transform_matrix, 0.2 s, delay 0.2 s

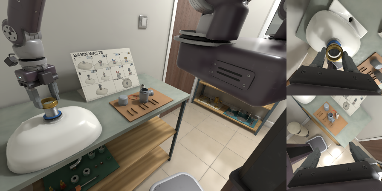R 318 -138 419, 26 35 -90, 94 -31 15, 94. L 316 592 184, 0 1 -100, 70 -72 0, 53. Camera -181 443 458, 78 -37 -50, -39 -92 6
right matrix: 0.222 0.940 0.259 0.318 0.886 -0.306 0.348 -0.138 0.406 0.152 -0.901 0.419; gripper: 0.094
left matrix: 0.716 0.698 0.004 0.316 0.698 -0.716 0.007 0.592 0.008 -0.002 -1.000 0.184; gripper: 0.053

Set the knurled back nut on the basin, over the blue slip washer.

right matrix: 0.222 0.940 0.260 0.318 0.886 -0.306 0.348 -0.138 0.406 0.153 -0.901 0.419
left matrix: 0.716 0.698 0.004 0.315 0.698 -0.716 0.007 0.594 0.008 -0.003 -1.000 0.180; gripper: 0.044
